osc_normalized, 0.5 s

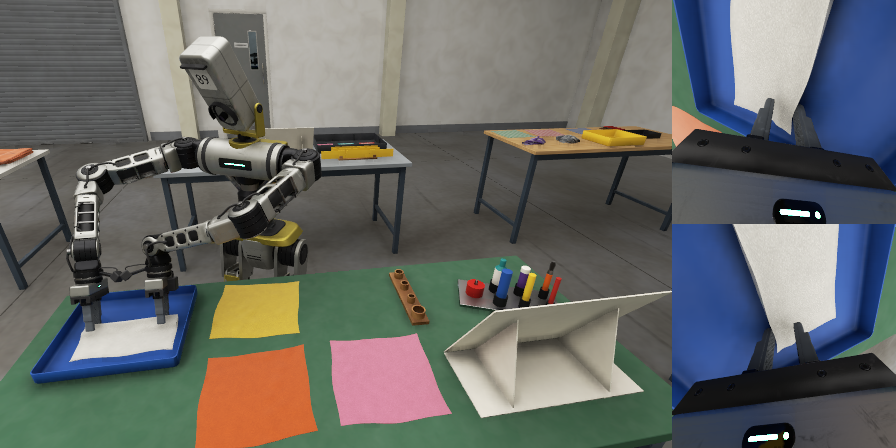R 551 -223 30, 35 18 -92, 82 42 39, 28. L 467 -60 30, 35 18 -92, -82 -42 -39, 28. Base. Camera 1097 652 738, -85 -27 -44, -30 95 1

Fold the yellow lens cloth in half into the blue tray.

[-0.076, -0.014, 0.348, -0.011, 0.041, -0.002, 0.38, -0.074, -0.006, 0.338, -0.016, 0.040, -0.001, 0.38, 0.000, 0.000, 0.000]
